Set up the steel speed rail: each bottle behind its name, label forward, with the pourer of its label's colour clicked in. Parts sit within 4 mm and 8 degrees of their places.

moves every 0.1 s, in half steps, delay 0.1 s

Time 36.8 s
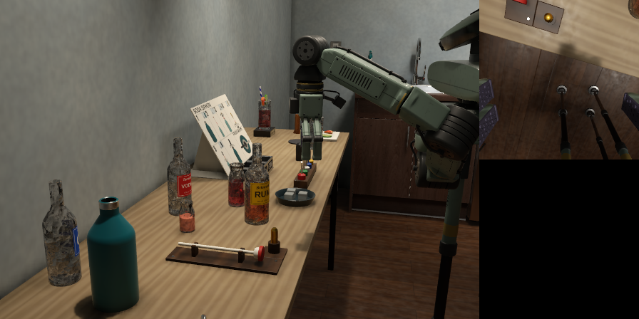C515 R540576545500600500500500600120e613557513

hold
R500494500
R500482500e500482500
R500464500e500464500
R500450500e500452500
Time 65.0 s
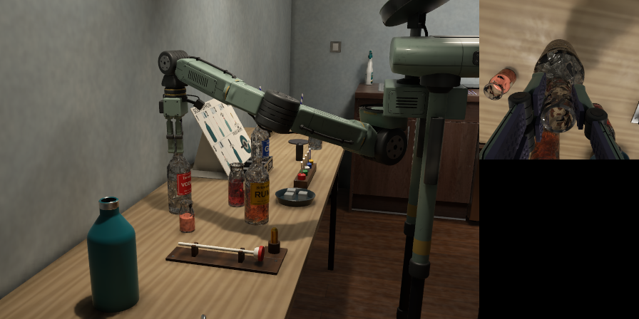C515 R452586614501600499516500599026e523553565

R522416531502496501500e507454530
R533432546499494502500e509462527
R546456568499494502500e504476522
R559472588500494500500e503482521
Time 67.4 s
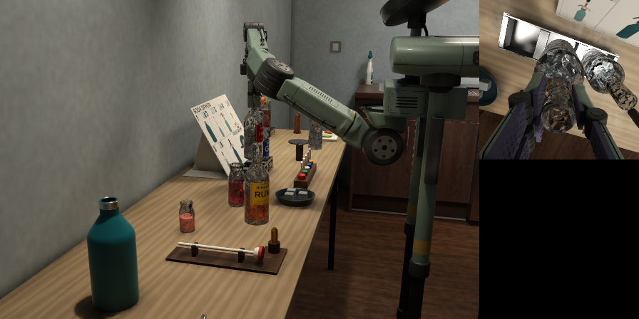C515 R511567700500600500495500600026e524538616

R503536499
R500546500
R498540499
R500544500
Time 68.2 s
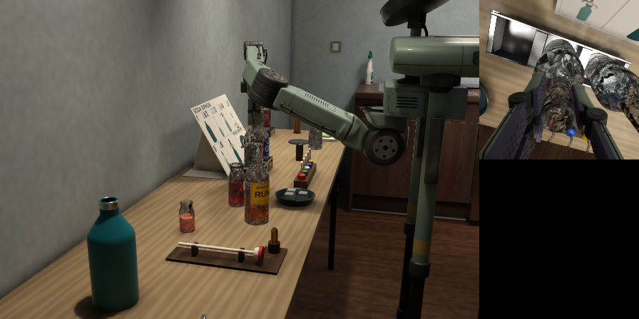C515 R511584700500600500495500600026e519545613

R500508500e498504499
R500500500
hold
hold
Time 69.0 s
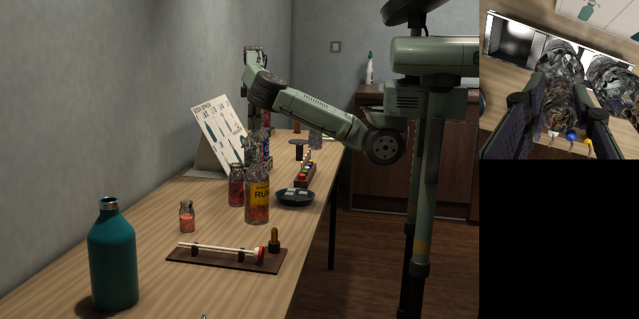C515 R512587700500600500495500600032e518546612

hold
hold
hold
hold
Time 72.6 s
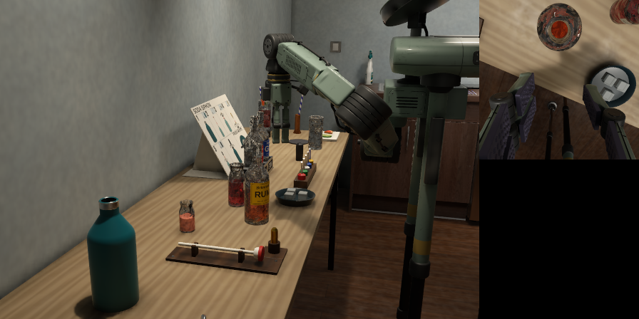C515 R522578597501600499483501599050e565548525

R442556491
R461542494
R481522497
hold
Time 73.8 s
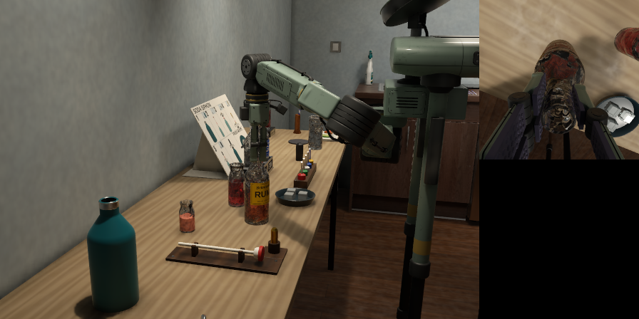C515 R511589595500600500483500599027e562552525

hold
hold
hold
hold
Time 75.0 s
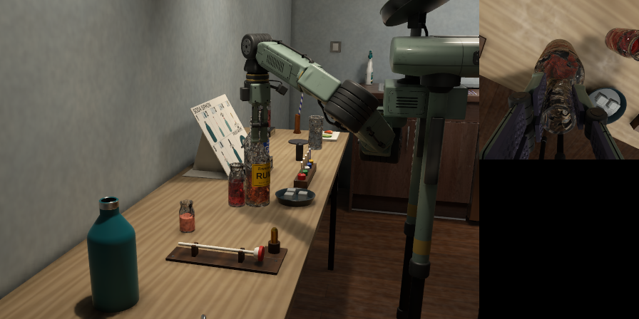C515 R512572599501600500475501597026e559542531

R526470590500478500500e452476545
R530484609500472500500e444474557
R526492621502468501500e436476569
R514496624502468501500e427484582
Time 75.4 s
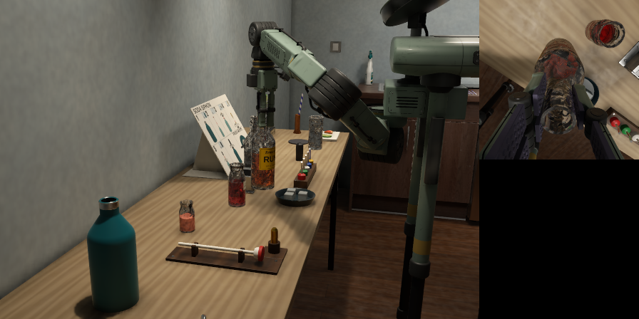C515 R518567619501600499459501591026e548537543

R502496624502468501500e418496595
R486498625500468500500e415504605
R474496626500468500500e430498612
R463496622502470501500e438504614
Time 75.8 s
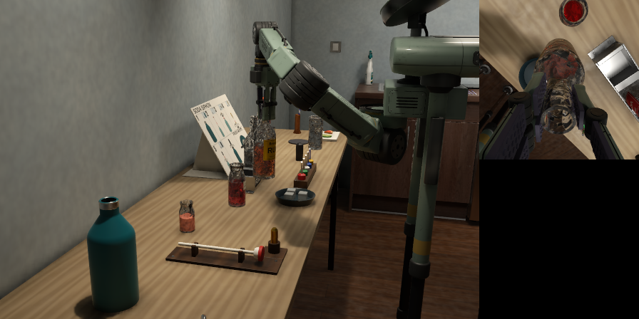C515 R517567644501600499439501579026e532536564

R456496617501474503500e453502611
R456498605502478501500e469496601
R458498591502482501500e484492588
R466496568502488501500e490494569
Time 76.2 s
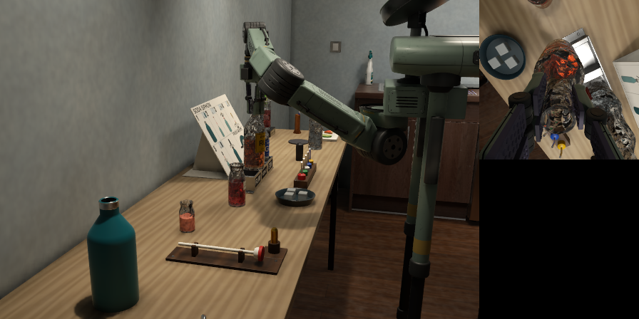C515 R509567667501600499426501567026e525535586

R475496545501494503500e494498546
R486496524e498498526
Re501500507
hold
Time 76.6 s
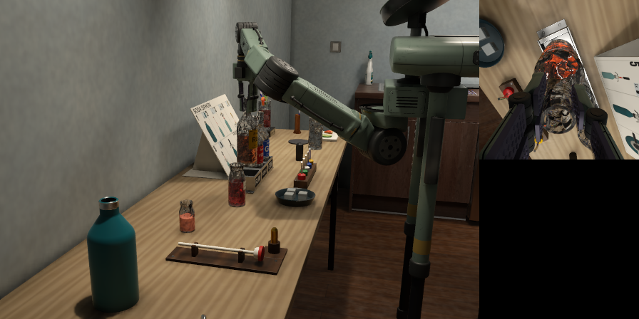C515 R505568676500600500423500564026e524535592

hold
hold
hold
R501516498
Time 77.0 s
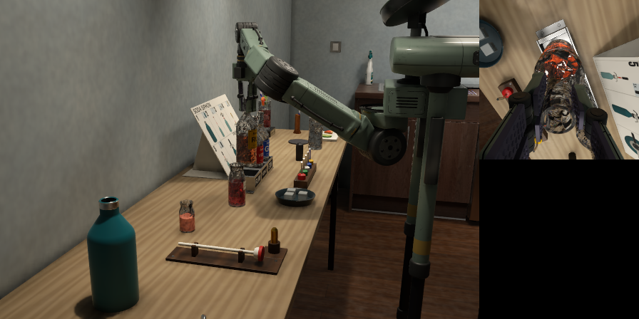C515 R505568676500600500423500564026e524535592

R501538498
R501546498
R500542500e491516491
R501544498e491516491
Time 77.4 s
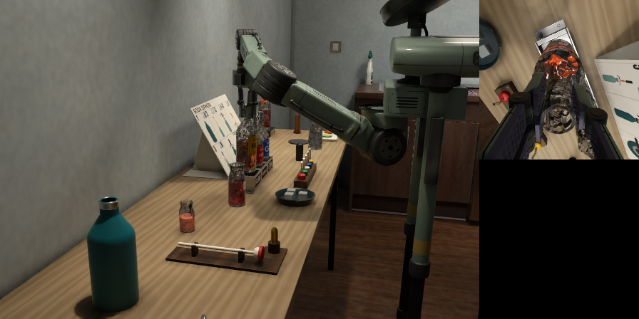C515 R505574676500600500423500564026e522538591

R501550498e492518489
R501544498e493518492
R500534500e493514496
R502518501e496508498
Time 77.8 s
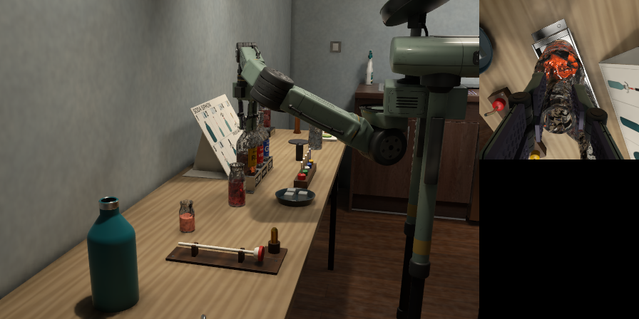C515 R505585676500600500423500564026e520542588

R500508500e498504499
R501502498e500502500
hold
hold
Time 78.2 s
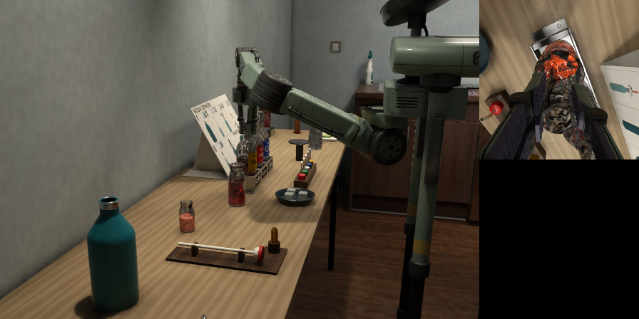C515 R505588676500600500423500564026e520544588

R500496500
hold
hold
hold
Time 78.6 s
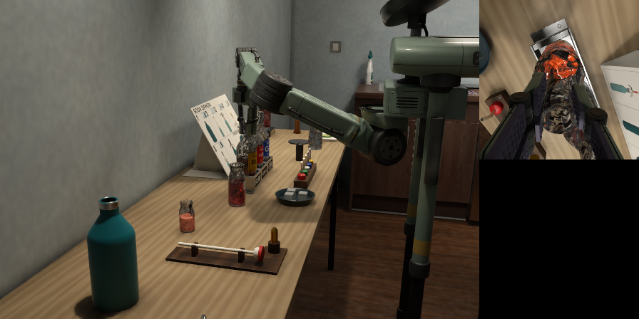C515 R505588676500600500423500564026e520544588

R500500500500500500512
hold
hold
hold
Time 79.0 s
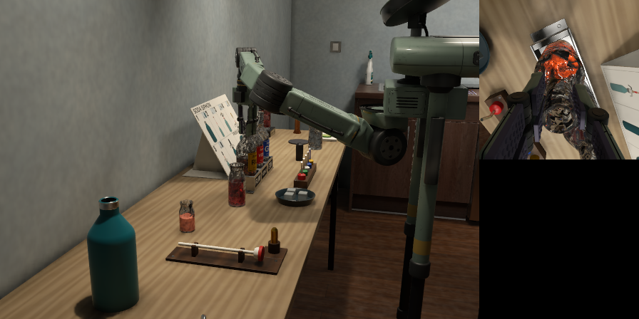C515 R505588676500600500423500564031e520544588

hold
hold
hold
hold
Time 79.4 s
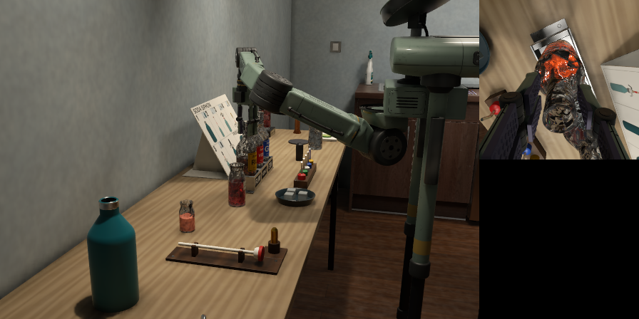C515 R505588676500600500423500564038e520544588

R500478500500504500503
R500452500500512500500
R503426499500538500500
R507416499500566500500e506482519
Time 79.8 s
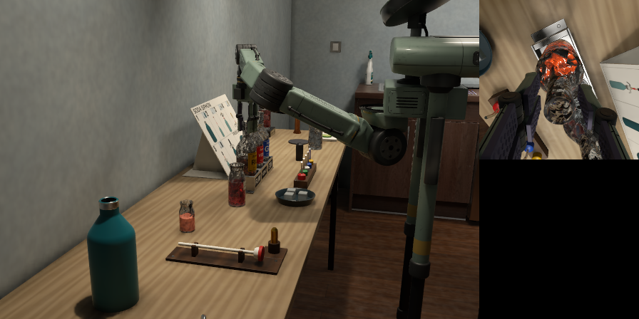C515 R504583676500600500426500567042e520542589

R524430501500576500500e503488515
R545456500500578500500e500498509
R565484499500586500500e493514505
R577504499500596500500e487526504
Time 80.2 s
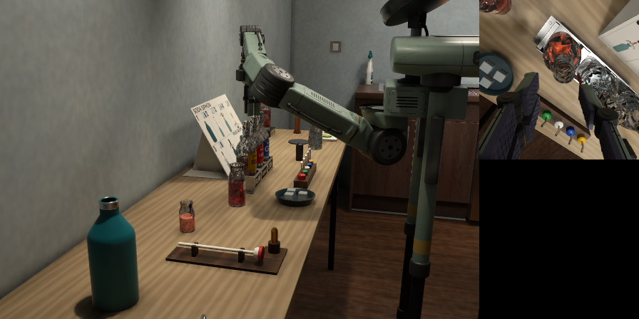C515 R511569676500600500474500596041e520541592

R577520499498602499500e481536506
R572530499498602499500e483536507
R567540500499604497500e488526501
R561548499501602498500e491522500
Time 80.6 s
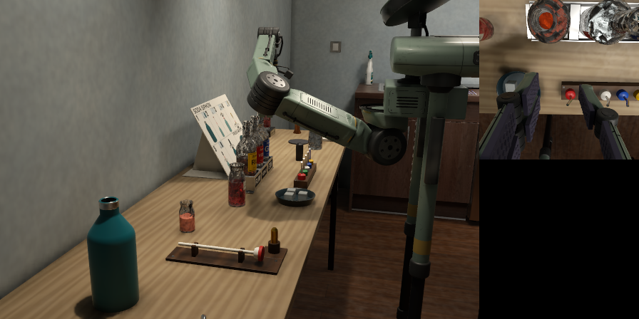C515 R525572675500600500535500594041e518546593

R559556499501604498500e493518496
R559560499501604498500e490526502
R559562499498602499500e492520503
R561568499500602500500e488530510
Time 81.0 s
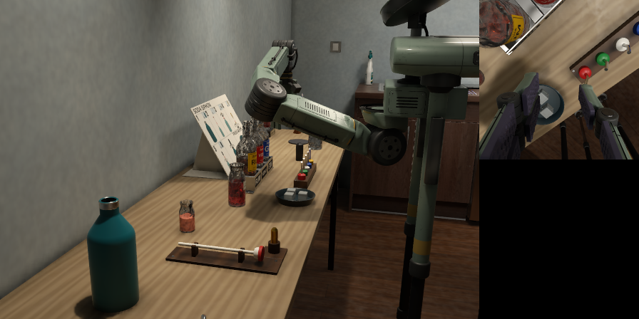C515 R537583675500600500589500546041e516551592

R563576500501596498500e491524509
R563584500501584498500e489530512
R548576498500550500500
R530558497500518500500
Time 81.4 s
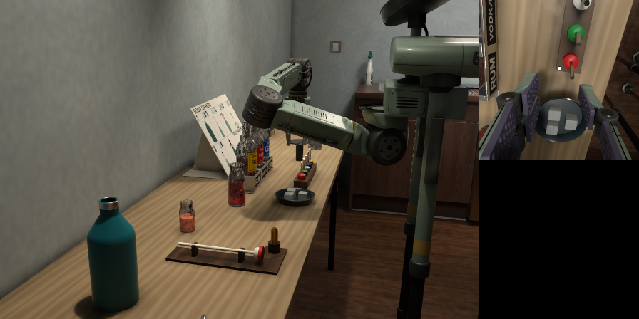C515 R550599675500600500598500480041e514556594

R513532500
hold
R500500500
hold
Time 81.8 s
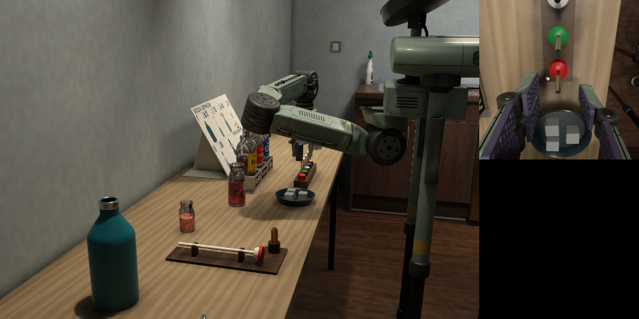C515 R554607675500600500596500472041e513560596

R498504499
R500524500
R500548500
R500572500e493530496
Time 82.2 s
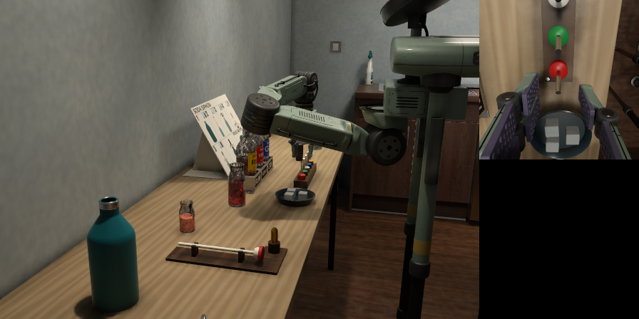C515 R554610675500600500596500472041e512562596

R497584501
R498574499501500498500
R500552500
R500528500
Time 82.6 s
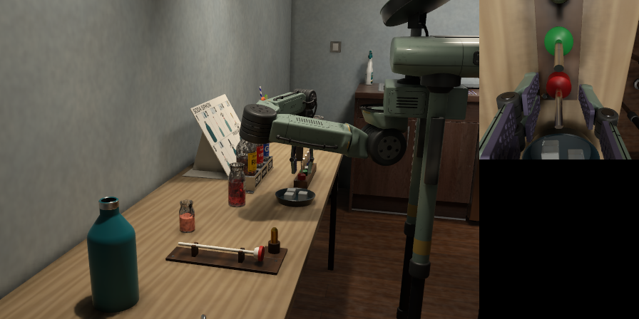C515 R554624675501600500596499472041e511568595

R500510500
hold
R500500500500500500460
R500500500500500500460
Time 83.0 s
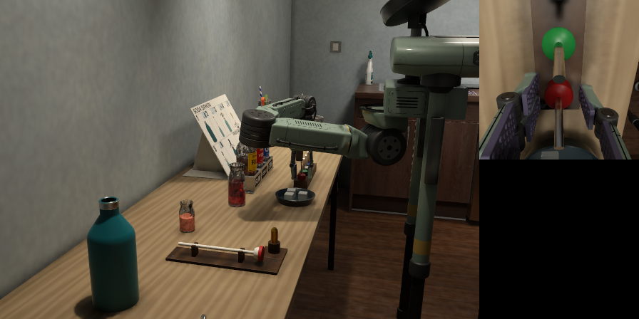C515 R554628675501600500596499472041e511571595

R500500500500500500460
hold
hold
hold
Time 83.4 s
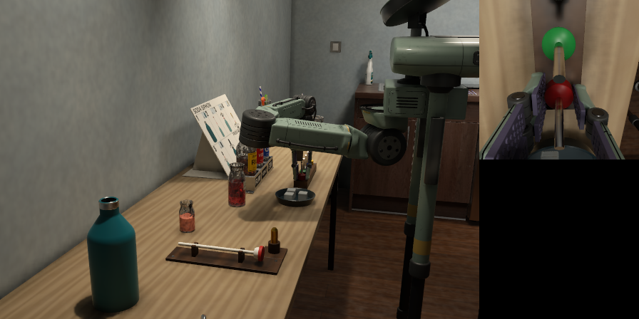C515 R554628675501600500596499472028e511571595

hold
hold
hold
hold
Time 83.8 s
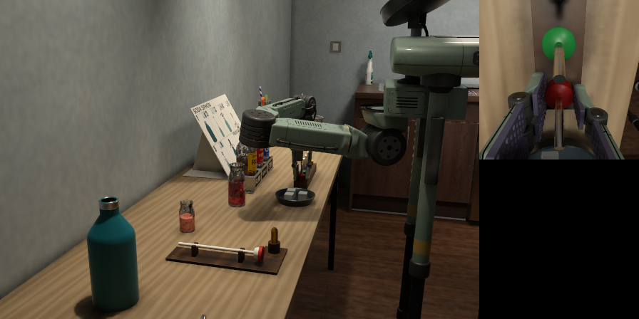C515 R554628675501600500596499472027e511571595

R500478500
R500450500
R499416502e508454502
R496396503e512444504
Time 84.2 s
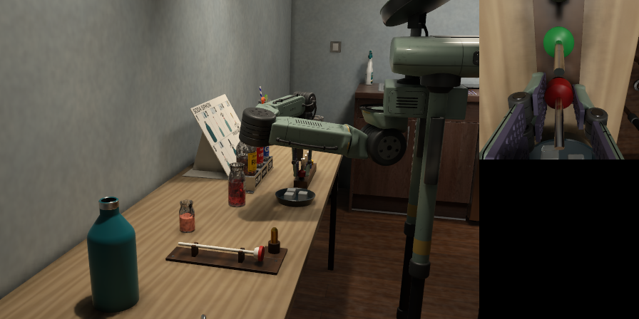C515 R554621675501600500596499472027e512566595

R484380510e514440507
R471380517e514446512
R454386528
R441396537499500502500
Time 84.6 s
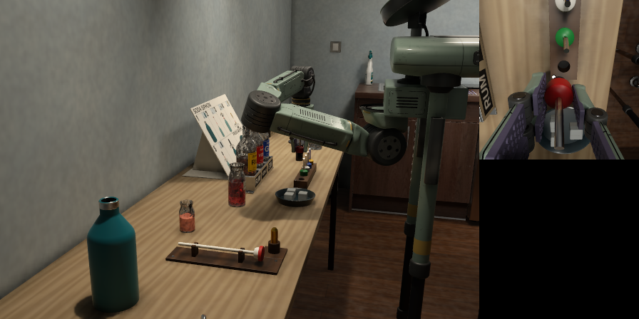C515 R551600677501600500596499472027e514557596

R429402543
R426406545e516460539
R420412547e518460540
R417422550e518464549
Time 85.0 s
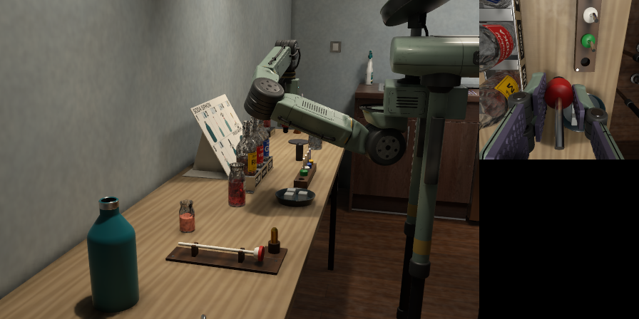C515 R538579685501600500596499472027e516549603

R409444555e516476557
R406466558e514488561
R417488550e511496553
R440502535
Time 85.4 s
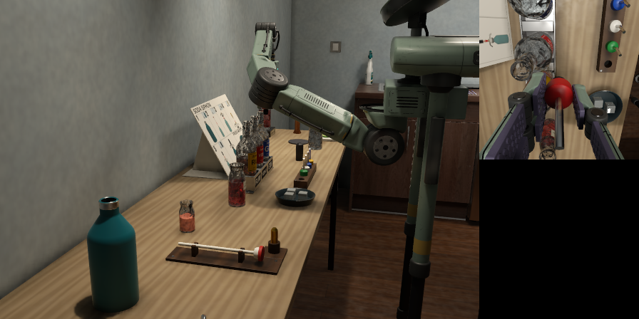C515 R520567696501600500596499472026e520544614

R466504519
R486502506501500503500
hold
R500502500
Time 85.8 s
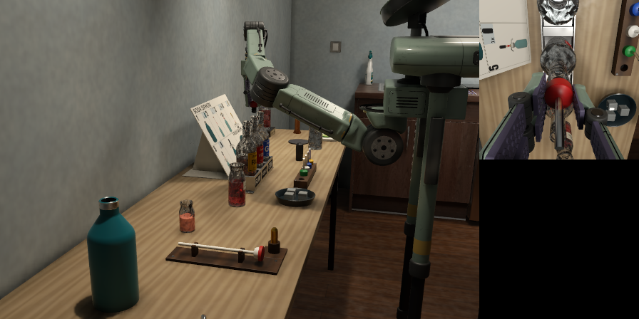C515 R512567700500600500596500472027e521544619

hold
hold
R499502502
hold
R501500503
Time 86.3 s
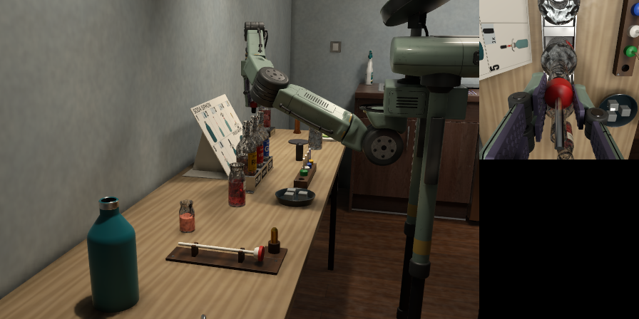C515 R512567700500600500596500472027e520545619

hold
hold
hold
R497508496
R498516495
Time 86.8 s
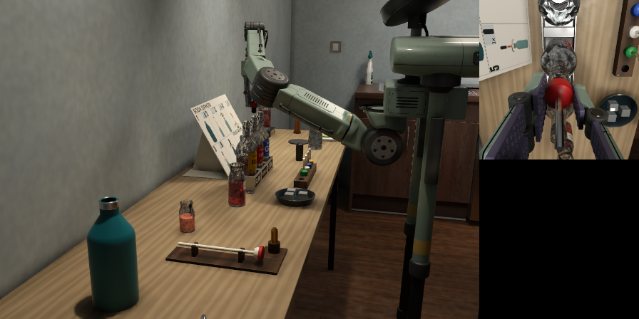C515 R512567701500600500596500472027e521544619

R497522496
R498524499
R500530500
R500534500
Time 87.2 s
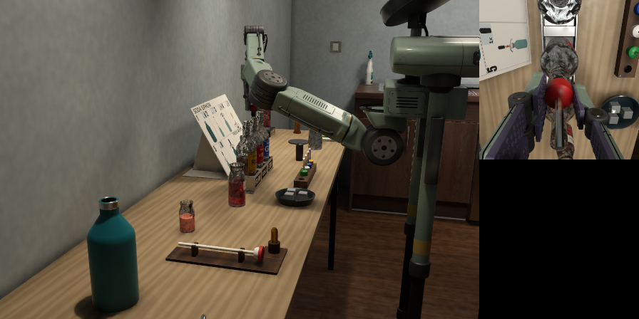C515 R512572700500600500596500472027e519548618

R498532499
R497530501499500497500e495510497
R497532501
R496540503
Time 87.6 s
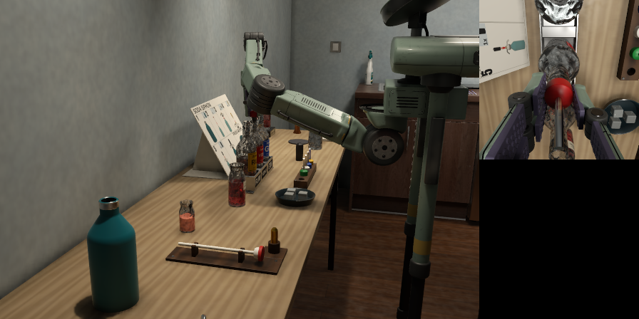C515 R512576700501600500596500472027e518549617

R496542503496500498500
R496540503
R497524501496500498500
R497508501500500500500
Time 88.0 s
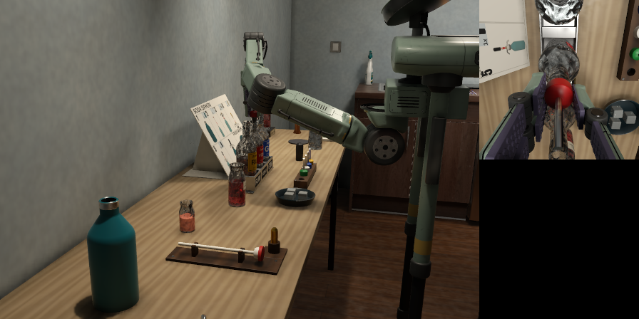C515 R512576700500600501596500472027e518549617

R500502500
R500498500
hold
hold
